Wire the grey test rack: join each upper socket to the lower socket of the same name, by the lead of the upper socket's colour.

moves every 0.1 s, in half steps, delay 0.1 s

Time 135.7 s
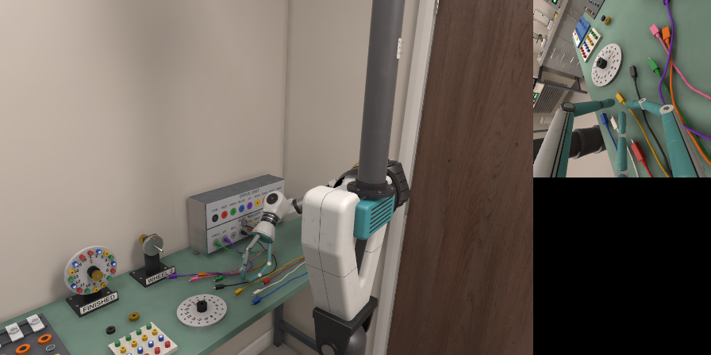C518 R485672508463567436533574558020t500478699i511507699m489507700e594590543

R490518465500522500500
R491524472
R492528479
R494524484
R493518486e493506501
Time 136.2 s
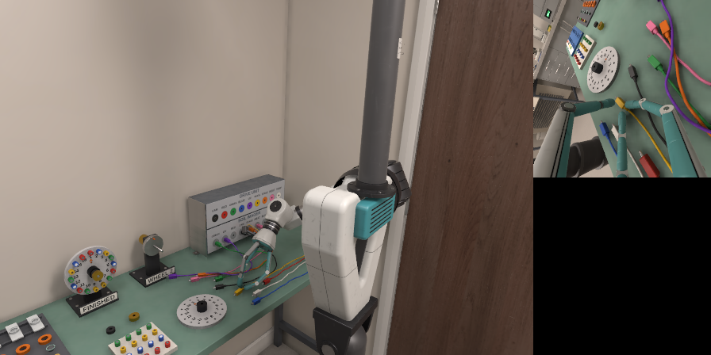C518 R482677503457567440539574554019t500478699i511507699m489507700e596592543

Re495500502
R496502494
hold
Ri501502501m499502501
Ri501503501m499503501
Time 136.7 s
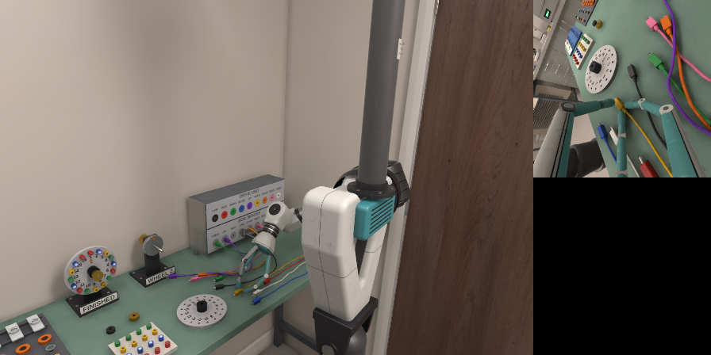C518 R482678502456567440539574554018t500478699i511505699m489505699e595592543

Ri502504501m499504501
Ri491498499m509498499
Ri490498499m510498499
Ri490498499m511498499
Ri489497498m512497497
Ri486496496m515497495
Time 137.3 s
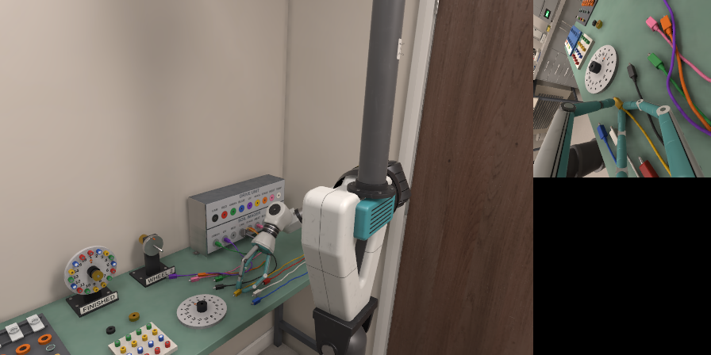C518 R482679502456567440539574554013t500478699i508504700m492504700e595592543

Ri484496494m516497494
hold
hold
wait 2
R501480498i492498496m508498496
R503460503i489498494m512497494
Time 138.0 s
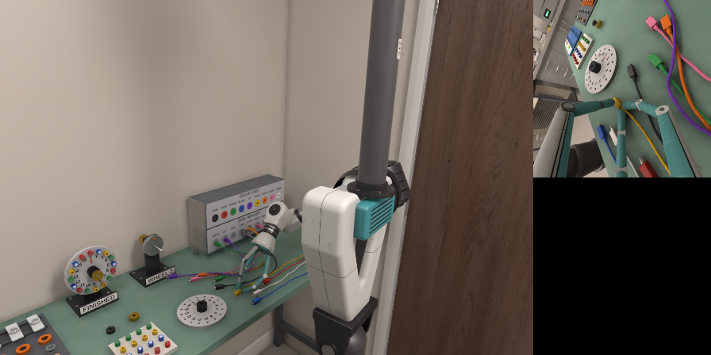C518 R482679502457567440540574554012t500478699i507503700m493503700e594592543

R511434518500502500500i487498493m515497493
R522420534500508500500i482498492m519497492
R536418552500518500500i478497492m522497491
R546426567500532500500i476498492m524497491
R555440576499546502500
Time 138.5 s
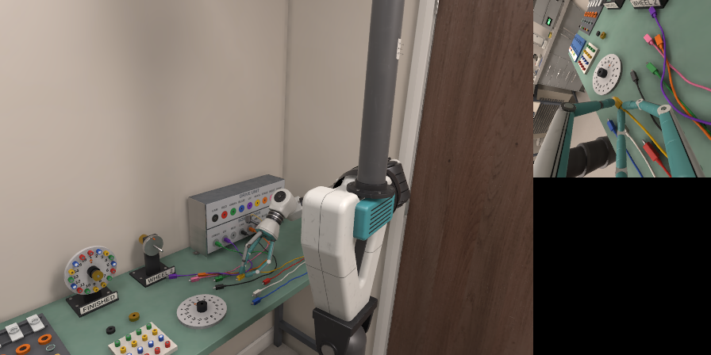C518 R485666509453567443543574552012t500478699i507502698m493502698e601587542

R559452582499558502500
R561464583499564502500
R562472586500566500500
R561480587500566500500
R559484587500566500500
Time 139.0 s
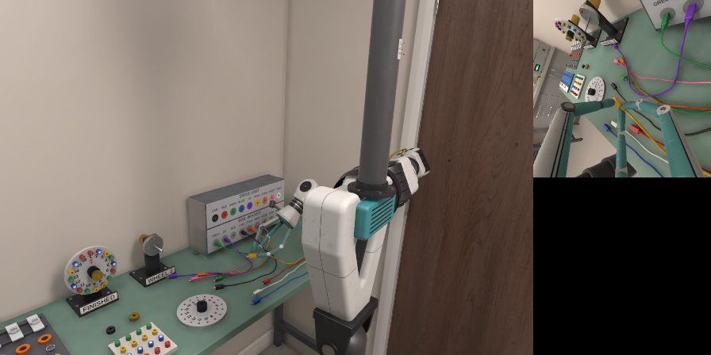C518 R496658527434567465559575531012t500478699i507503699m493502698e623577534

R559488587500566500500
R559492587500568500500
R557496586502568501500
R556498585502566501500
R551500581502562501500
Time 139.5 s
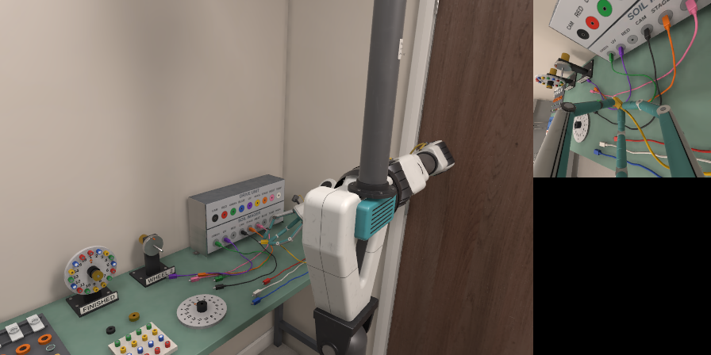C518 R507657548425566499566575501012t500478699i507503699m493502698e636569524

R545500574500556500500
R538498561500550500500e502464496
R527498547502538501500e492464503
R516496532502528501500e482466510
R508498517500522500500
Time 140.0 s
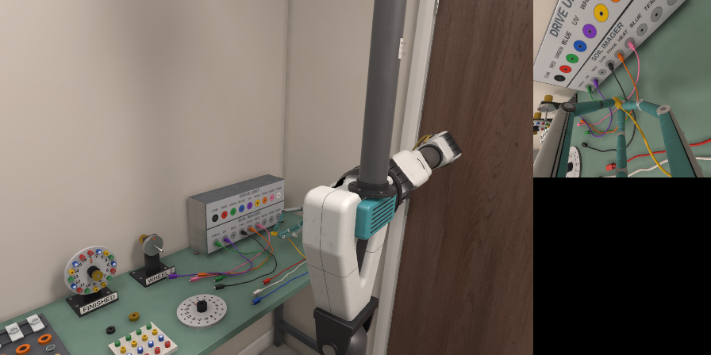C518 R516657563429566525562575479012t500478699i507503699m493502698e639561521

R507498519498520499500e487478509
R507500519498522499500e493496506
R510500527501524498500
R518500543503532499500
R527504561503542499500
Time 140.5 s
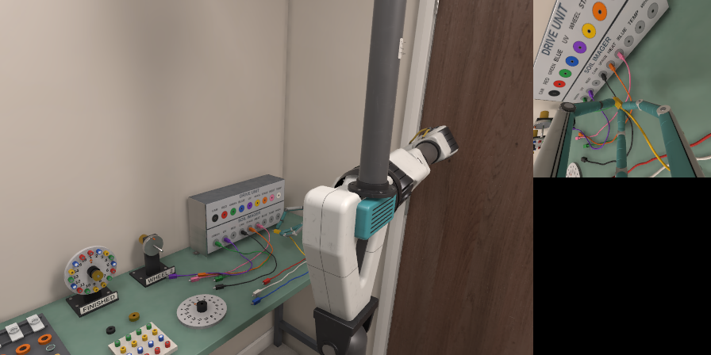C518 R519658568433566533559575470012t500478699i507503699m493502698e636557523

R535506582503550499500
R541508602503548499500
R546510620502538501500
R548516634
R542520638
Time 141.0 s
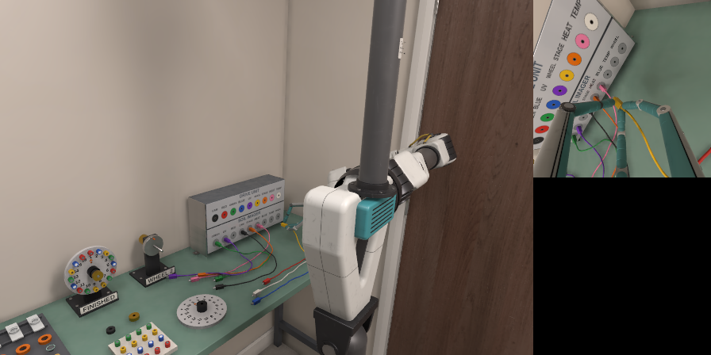C518 R527660588445566551548575455012t500478699i507503699m493502698e637563523

R529522632
R516520624
R504520612
R492522600
R481522579
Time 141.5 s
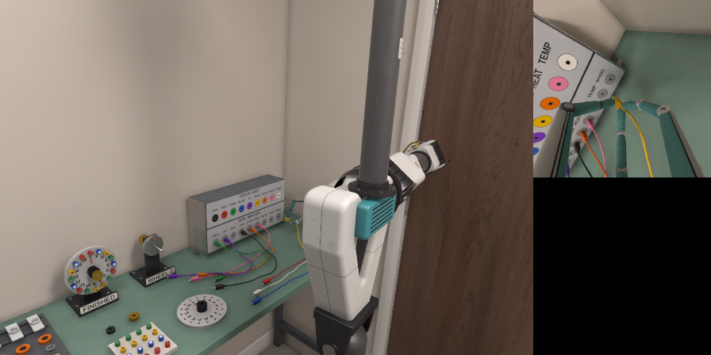C518 R531665614446566552547575453012t500478699i507503699m493502698e631569528

R475518555
R477512531
hold
hold
R494496495
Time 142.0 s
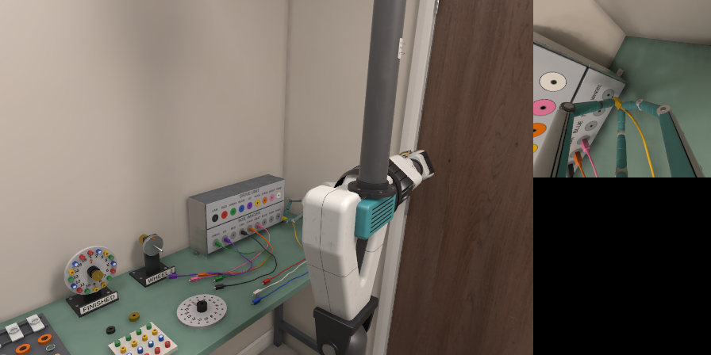C518 R528669624446566552547575454012t500478699i507503699m493502698e626578532

hold
R494496493500502500500
R494494493
hold
hold
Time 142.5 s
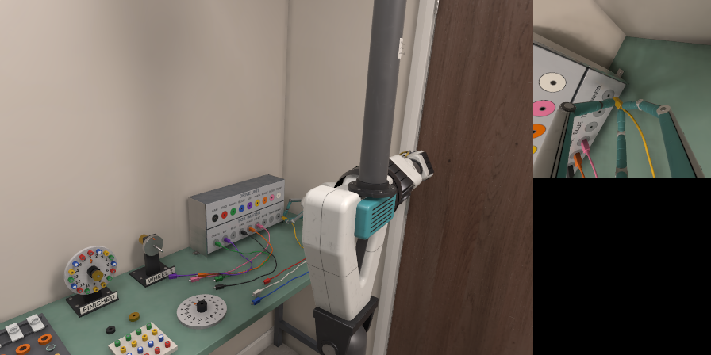C518 R528669624446566553546576454012t500478699i507503699m493502698e625579532

hold
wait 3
R493492492
R492492490
hold
hold
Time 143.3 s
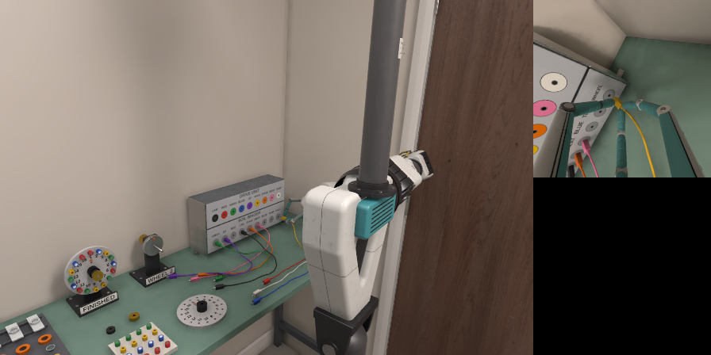C518 R527669624446566553546576454012t500478699i507503699m493502698e625579532

hold
hold
R492496494502496501500
R488496497
R487496500504496502500
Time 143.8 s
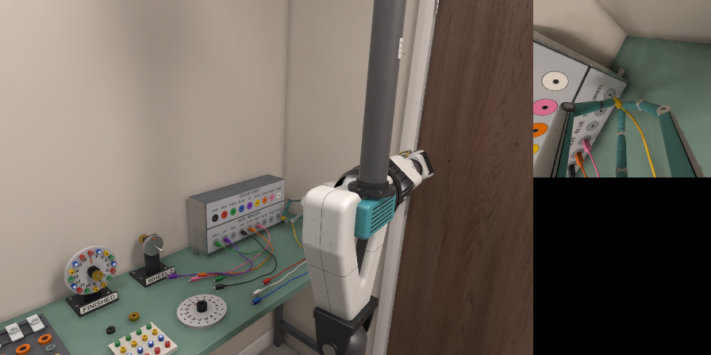C518 R527668624446565553547576454012t500478699i507503699m493502698e625579532

R485494504
R486494502
R486494502
R485494504
R481494507
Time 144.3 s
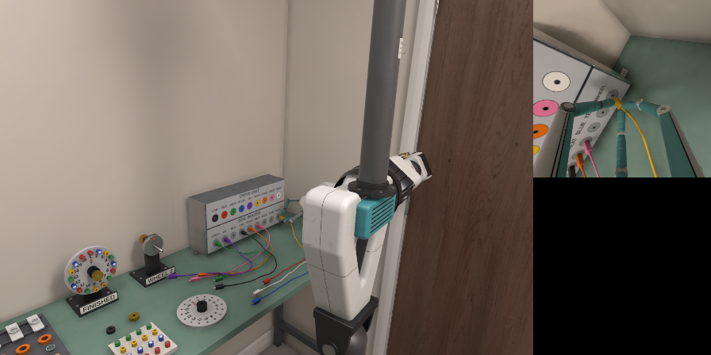C518 R525669625444564553547577456012t500478699i507503699m493502698e624580532

R481492509
R477490512i494497499m505498499
R477490512i490494497m509495498
R480492511i486489495m513491496
R480490511i483484492m517487493
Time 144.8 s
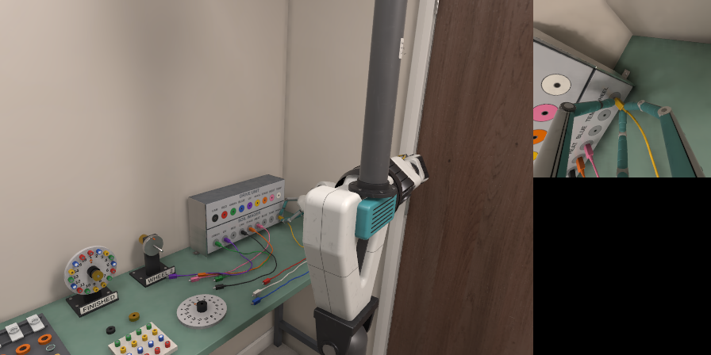C518 R523669627445565552547576456015t500478699i507507700m492506700e622583533

R477488512i484481491m519485491
R477488512i484479490m519484490
hold
hold
hold
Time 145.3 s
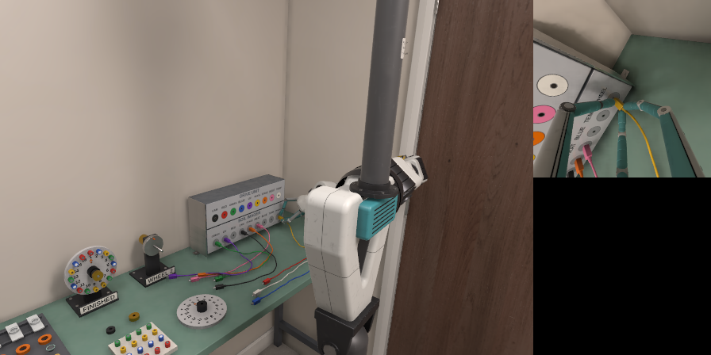C518 R523669628445566552548575455013t500478699i508502699m492502698e621583534

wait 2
R475488511
R475486511
R474486512
R474484514
hold
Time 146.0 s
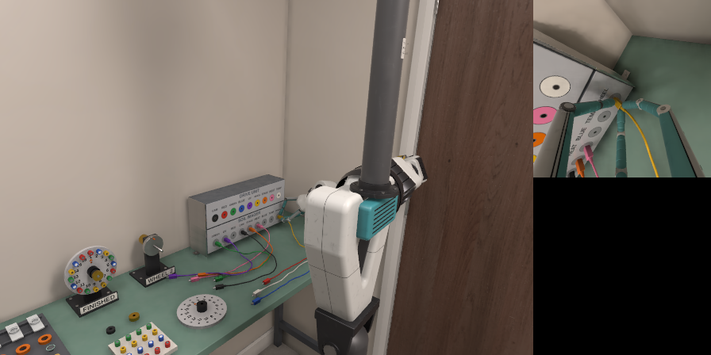C518 R523669628445566552548575455013t500478699i508502699m492502698e621583534

hold
hold
R483490503
R491494496
R496494489
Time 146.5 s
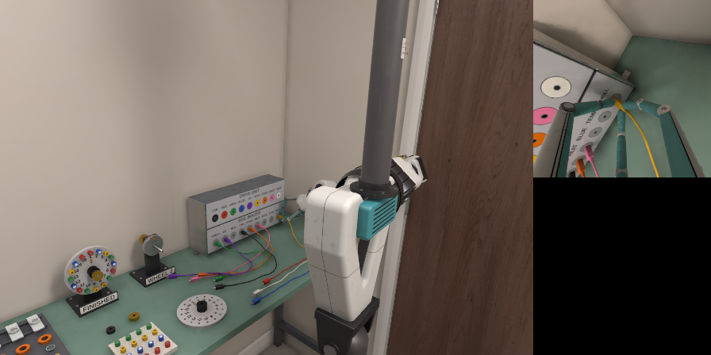C518 R523669628445566552548575455013t500478699i508502699m492503698e621583534

R500492487
hold
Ri492505499m505505500
Ri486510498m508510500
Ri483511497m511514500
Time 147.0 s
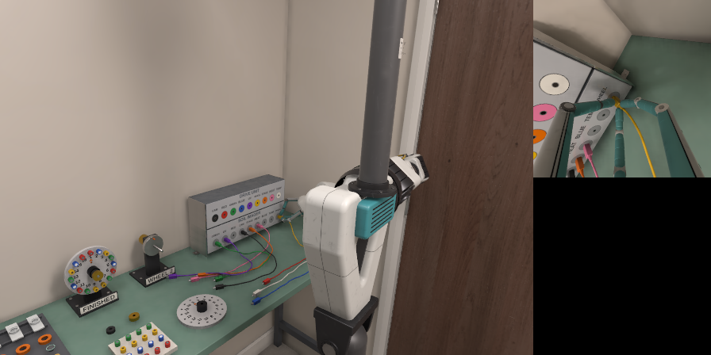C518 R523668627444564553547577456012t500478699i508502699m493502699e622582533

Ri479508495m516511497
R498498490i476502492m520506494
Ri474496490m523499491
Ri485498493m513501494
Ri491498494m506502495
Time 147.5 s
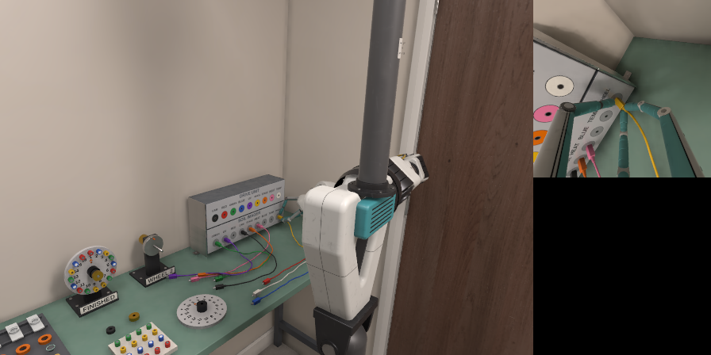C518 R523668627444564553546577456016t500478699i507508700m493508700e622582533

Ri497499496m501502496
Ri500499496m498501496
Ri503499498m495500499
Ri506500500m492498502
Ri507500503m496498503
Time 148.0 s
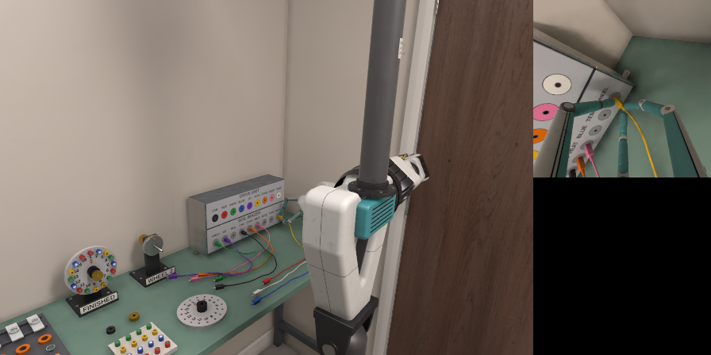C518 R524669627444564553547577456019t500478699i510506697m488507697e623582533

Ri502501503m500499503
Rm503500501
Ri497500500
Ri498500500
Rm501500500
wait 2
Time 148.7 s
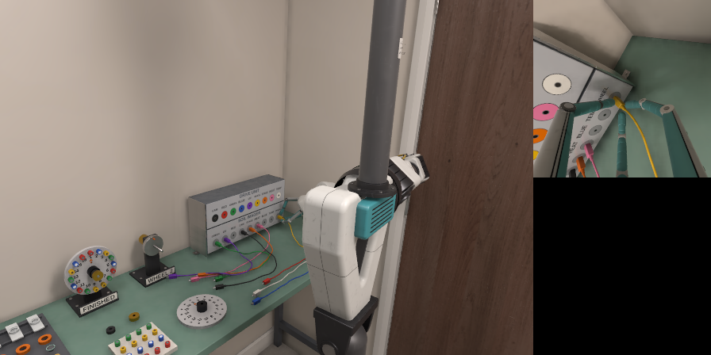C518 R524669627444564553547577456020t500478699i511507699m488507700e623582533

R505486485
R516476474500502500500
R527470466498508499500
R532468460498516499500
R531470457498522499500
R531476461498528499500
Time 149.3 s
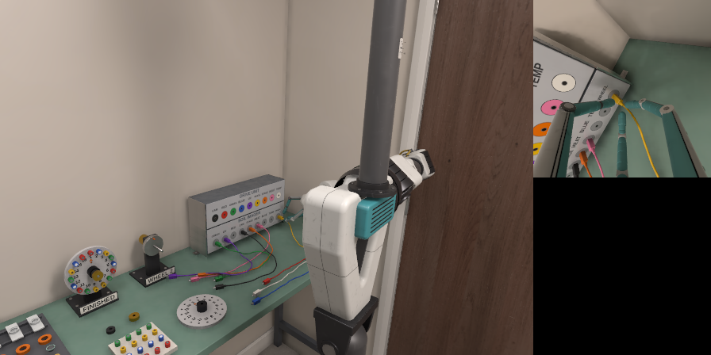C518 R528665623446565554545576454019t500478699i511507699m489507700e626576531

R533478467500534500500
R535478472501538498500
R543478469501548498500
R554478463501560498500
R562478460500570500500
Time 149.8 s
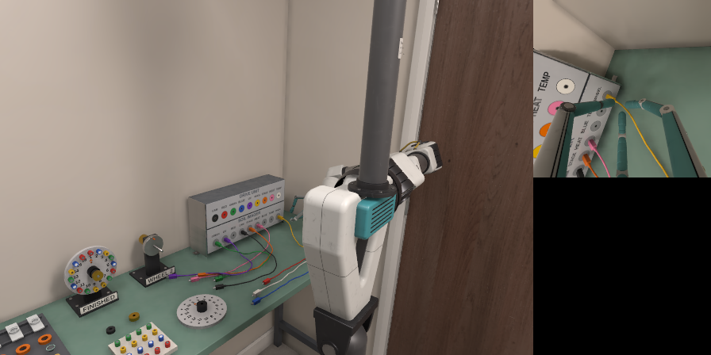C518 R536662616463566565533575443019t500478699i511507699m489507700e631569528

R569482459502576501500
R573488461500578500500
R575494462500578500500
R574500464500578500500
R573506465499578497500
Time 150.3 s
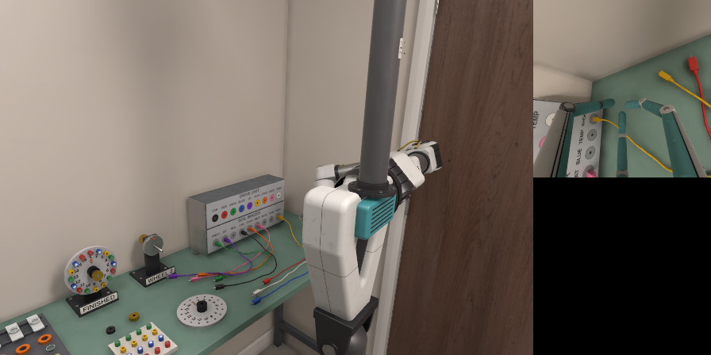C518 R553660610499566575500575434019t500478699i511507699m489507700e629571530

R574510468499578497500
R573514470498578499500
R571518471498572499500
R565522473500564500500
R559530477500550500500
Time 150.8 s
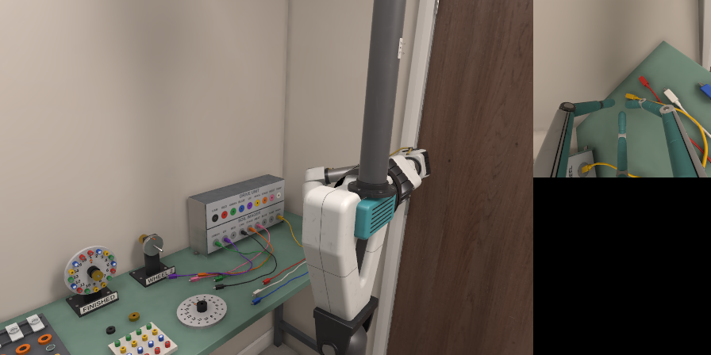C518 R568663604533567567470574440019t500478699i511507699m489507700e623577533

R551536479500536500500
R540536485
R526534488
R513526491
hold
